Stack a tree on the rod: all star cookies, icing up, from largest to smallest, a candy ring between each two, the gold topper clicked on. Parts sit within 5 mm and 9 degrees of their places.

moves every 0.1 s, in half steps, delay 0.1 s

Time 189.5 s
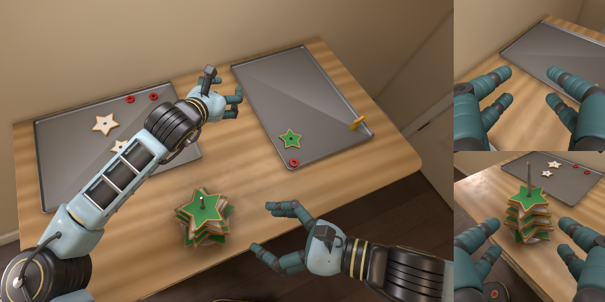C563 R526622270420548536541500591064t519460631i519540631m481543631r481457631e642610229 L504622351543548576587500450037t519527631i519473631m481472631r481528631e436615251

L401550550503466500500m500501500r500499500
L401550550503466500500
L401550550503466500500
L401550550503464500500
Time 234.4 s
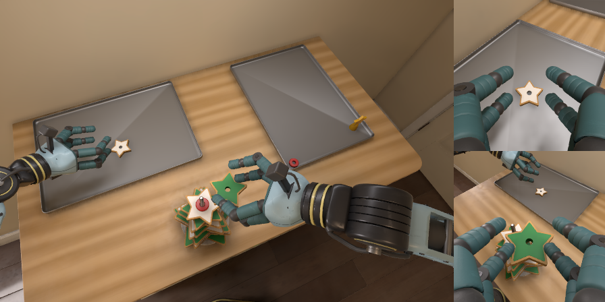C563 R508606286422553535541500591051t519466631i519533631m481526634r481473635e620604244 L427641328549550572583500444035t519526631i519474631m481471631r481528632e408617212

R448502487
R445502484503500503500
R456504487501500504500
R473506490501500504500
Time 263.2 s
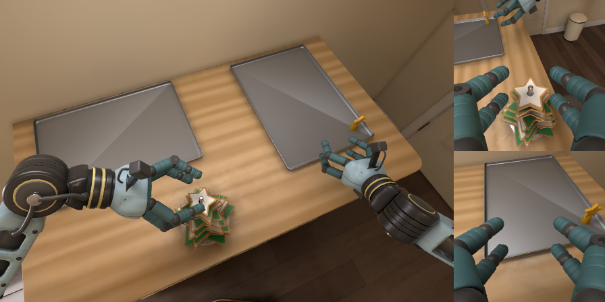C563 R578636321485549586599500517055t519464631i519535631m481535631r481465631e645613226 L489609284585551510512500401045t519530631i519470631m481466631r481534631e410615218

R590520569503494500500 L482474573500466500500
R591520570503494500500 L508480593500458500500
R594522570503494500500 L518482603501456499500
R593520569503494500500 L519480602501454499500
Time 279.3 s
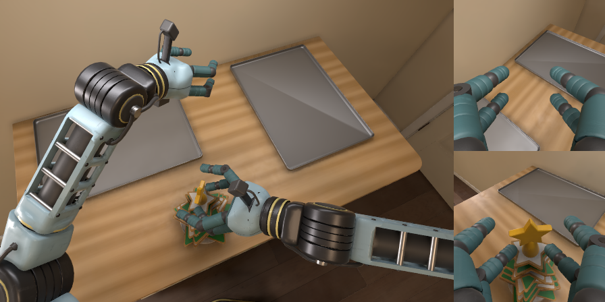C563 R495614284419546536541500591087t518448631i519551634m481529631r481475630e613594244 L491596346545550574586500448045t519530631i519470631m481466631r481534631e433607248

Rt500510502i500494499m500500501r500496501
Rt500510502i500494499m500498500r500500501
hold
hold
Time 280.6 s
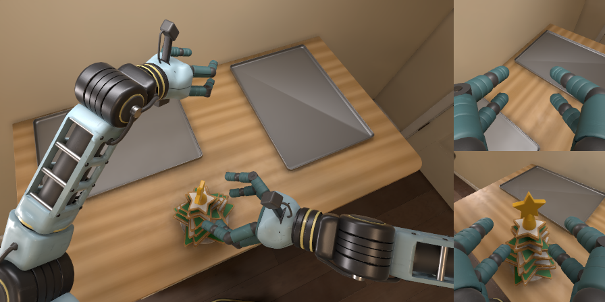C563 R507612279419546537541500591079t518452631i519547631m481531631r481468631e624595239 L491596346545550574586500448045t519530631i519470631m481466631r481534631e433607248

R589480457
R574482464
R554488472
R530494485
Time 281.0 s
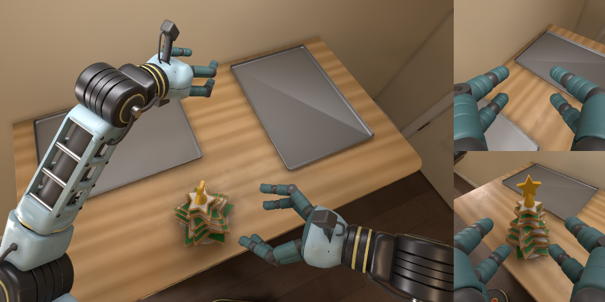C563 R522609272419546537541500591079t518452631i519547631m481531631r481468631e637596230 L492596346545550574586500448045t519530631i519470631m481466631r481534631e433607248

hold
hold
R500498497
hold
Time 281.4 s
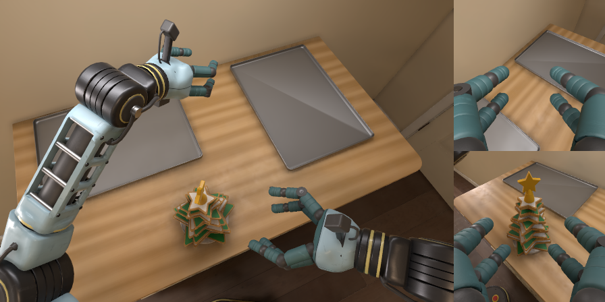C563 R524608271419546536541500591079t518452631i519547631m481531631r481468631e640597227 L491596346545550574586500448045t519530631i519470631m481466631r481534631e433607248

hold
hold
hold
hold
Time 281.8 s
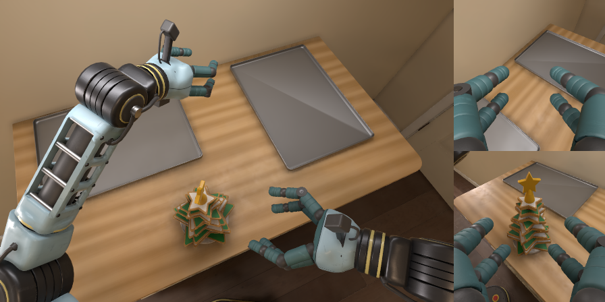C563 R524608271419546536541500591079t518452631i519547631m481531631r481468631e640597227 L492596346545550574586500448045t519530631i519470631m481466631r481534631e433607248

hold
hold
hold
hold
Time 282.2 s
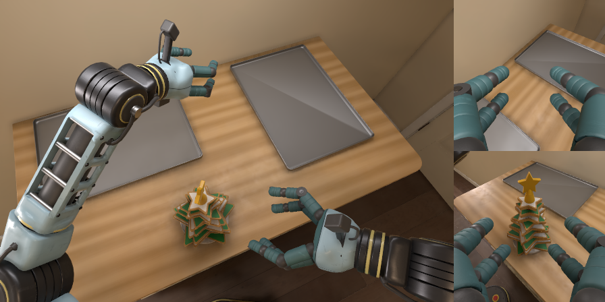C563 R524608271419546536541500591079t518452631i519547631m481531631r481468631e640597227 L491596346545550574586500448045t519530631i519470631m481466631r481534631e433607248

done
